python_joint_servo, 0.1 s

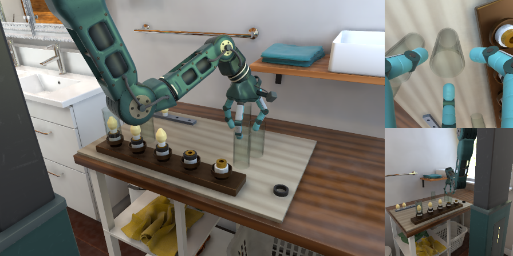R joints 21 12 103 -16 -78 -156, 461 -176 142, 0 0 -100, -69 72 0, 63, tips 0 -40 152, 34 20 152, -34 20 152. Torso joints 811. Base. Camera -256 -492 528, 74 51 -44, 55 -84 -4
arm.servo_j([0.361, 0.202, 1.789, -0.285, -1.355, -2.726])
arm.gripper.move(0.063)
arm.move_thumb(0.000, -0.040, 0.152)
arm.move_index(0.034, 0.020, 0.152)
arm.move_middle(-0.034, 0.020, 0.152)
torso.move(0.811)
base.move(0.000, 0.000, 0.000)

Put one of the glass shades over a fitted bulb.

arm.servo_j([0.357, 0.193, 1.725, -0.293, -1.286, -2.702])
arm.gripper.move(0.059)
arm.move_thumb(0.000, -0.037, 0.152)
arm.move_index(0.030, 0.017, 0.152)
arm.move_middle(-0.031, 0.018, 0.152)
